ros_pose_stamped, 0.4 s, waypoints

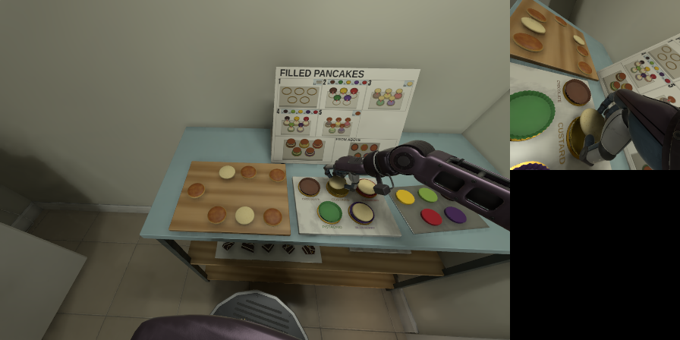R 507 -126 43, 0 1 -100, 47 88 1, 25, tips 13 14 90, 13 66 91, 5 38 52, -9 36 47, -18 35 43. Base. Camera 124 18 507, 61 18 -77, 28 -96 0
pose: {position: {x: 0.5073, y: -0.1261, z: 0.0433}, orientation: {x: -0.243, y: -0.970, z: -0.003, w: 0.000}}
gripper: {position: 0.0251}
thumb: {thumb_x: 0.0132, thumb_y: 0.0140, thumb_z: 0.0904}
index: {index_x: 0.0132, index_y: 0.0656, index_z: 0.0909}
middle: {middle_x: 0.0052, middle_y: 0.0378, middle_z: 0.0524}
ring: {ring_x: -0.0088, ring_y: 0.0355, ring_z: 0.0471}
little: {little_x: -0.0181, little_y: 0.0346, little_z: 0.0430}
base: {forward: 0.0000, left: 0.0000, turn_left: 0.000}

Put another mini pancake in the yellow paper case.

pose: {position: {x: 0.5121, y: -0.1358, z: 0.0242}, orientation: {x: -0.243, y: -0.970, z: -0.002, w: -0.001}}
gripper: {position: 0.0106}
thumb: {thumb_x: 0.0135, thumb_y: 0.0171, thumb_z: 0.0897}
index: {index_x: 0.0141, index_y: 0.0614, index_z: 0.0896}
middle: {middle_x: 0.0052, middle_y: 0.0373, middle_z: 0.0532}
ring: {ring_x: -0.0090, ring_y: 0.0357, ring_z: 0.0468}
little: {little_x: -0.0173, little_y: 0.0337, little_z: 0.0435}
base: {forward: 0.0000, left: -0.0002, turn_left: 0.000}
